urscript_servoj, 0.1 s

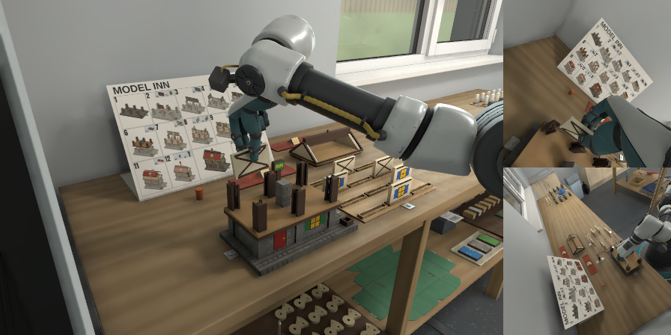R joints 29 -3 80 -26 -79 26, 572 -276 171, -6 -10 -99, 87 -50 0, 4, tips 15 38 125, 23 57 126, 6 56 126, -10 43 56, -22 41 52. Torso joints 463. Base. Camera 304 256 400, 41 -82 -40, -90 -44 -2
servoj([0.5036, -0.0556, 1.4008, -0.4562, -1.3866, 0.4617])
rq_move(245)
set_thumb([0.015, 0.038, 0.125])
set_index([0.023, 0.057, 0.126])
set_middle([0.006, 0.056, 0.126])
set_ring([-0.010, 0.043, 0.056])
set_little([-0.022, 0.041, 0.052])
set_torso([0.463])
set_base([0.000, 0.000, 0.0000])

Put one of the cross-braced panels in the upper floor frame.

servoj([0.4997, -0.0556, 1.4066, -0.4549, -1.3832, 0.4526])
rq_move(255)
set_thumb([0.015, 0.047, 0.122])
set_index([0.023, 0.052, 0.123])
set_middle([0.006, 0.050, 0.123])
set_ring([-0.011, 0.043, 0.056])
set_little([-0.021, 0.040, 0.053])
set_base([0.000, 0.000, -0.0001])
